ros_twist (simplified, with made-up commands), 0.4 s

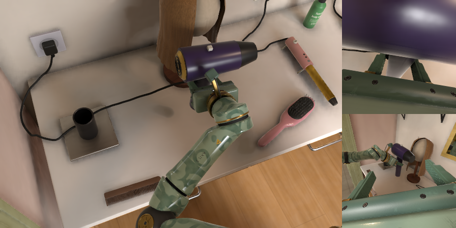R 400 -1 1235, 35 94 -7, 89 -31 33, 110. L 553 354 1055, 85 20 -49, 23 -97 0, 51. Camera 21 506 1829, 48 -7 -87, -6 -100 5

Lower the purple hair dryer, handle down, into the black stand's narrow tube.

right_twist: {linear: {x: 0.000, y: 0.000, z: 0.000}, angular: {x: 0.00, y: 0.00, z: 0.00}}
right_gripper: {position: 0.110}
left_twist: {linear: {x: -0.022, y: 0.173, z: 0.108}, angular: {x: -0.01, y: 0.01, z: 0.12}}
left_gripper: {position: 0.011}
